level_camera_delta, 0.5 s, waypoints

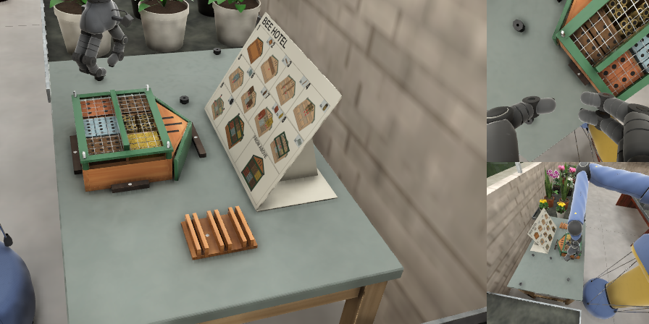R -304 637 1212, -1 100 -2, -43 -2 -90, 36, tips 0 -30 159, 15 29 160, -15 28 160. Base. Camera 754, 4 60 80, 100 -7 0

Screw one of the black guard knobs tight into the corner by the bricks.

R460510610502416501501t500500500i500500500m500501500 B500501500
